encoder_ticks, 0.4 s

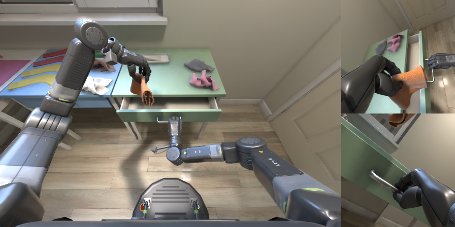R joints 51 16 -104 87 -44 -86 113, 505 -8 668, 74 0 -67, 67 0 74, 0, tips 17 44 122, 23 54 124, 5 51 124, -12 56 122, -27 61 110. L joints 69 29 -35 94 72 -92 -14, 546 124 947, 0 0 -100, -50 87 0, 6, tips 14 -40 123, 21 -60 125, 4 -62 125, -13 -57 122, -28 -57 109. Torso joints 215. Base. Head 0 48. Camera 134 1 1290, 57 0 -82, 0 -100 0
2624,2229,862,3042,1549,1068,3333,0,17,44,122,23,54,124,5,51,124,-12,56,122,-27,61,110,2830,2382,1646,3113,2872,1003,1889,6,14,-40,123,21,-60,125,4,-62,125,-13,-57,122,-28,-57,109,215,0,0,2048,2048,2593

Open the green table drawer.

2588,2240,850,3107,1511,1008,3311,0,20,74,104,20,36,116,5,44,120,-12,51,119,-27,56,108,2829,2383,1647,3115,2872,1003,1891,0,17,-55,117,20,-50,121,4,-57,123,-12,-56,121,-28,-58,109,216,0,0,2048,2047,2594
